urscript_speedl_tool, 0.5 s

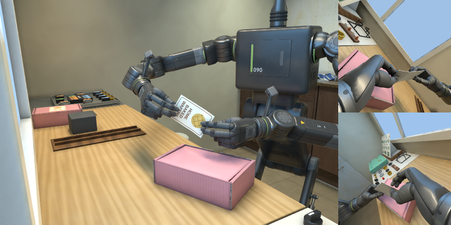R 14 184 763, 84 44 -31, -35 1 -94, 10, tips 16 38 121, 22 60 123, 6 64 123, -10 41 60, -21 40 54. L 98 224 730, -94 0 35, 35 0 94, 0, tips 13 -41 124, 21 -50 125, 5 -53 125, -10 -43 56, -22 -42 51. Base. Camera 1223, -1 24 97, 100 3 0

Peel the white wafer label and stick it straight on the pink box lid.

speedl(in_tool([0.001, -0.001, 0.000, 0.00, 0.00, 0.00]), a=5) # right
rq_move(255) # right
set_thumb([0.001, 0.020, -0.005]) # right
set_index([-0.002, -0.016, -0.003]) # right
set_middle([0.000, -0.016, -0.003]) # right
set_ring([0.000, 0.000, -0.002]) # right
set_little([-0.001, 0.002, -0.001]) # right
speedl(in_tool([0.000, 0.000, 0.000, 0.00, 0.00, 0.00]), a=5) # left
rq_move(255) # left
set_thumb([0.000, 0.000, 0.000]) # left
set_index([-0.001, 0.003, -0.001]) # left
set_middle([0.000, 0.000, 0.000]) # left
set_ring([0.000, 0.000, 0.000]) # left
set_little([0.000, 0.000, 0.000]) # left
set_base([0.000, 0.000, 0.000])
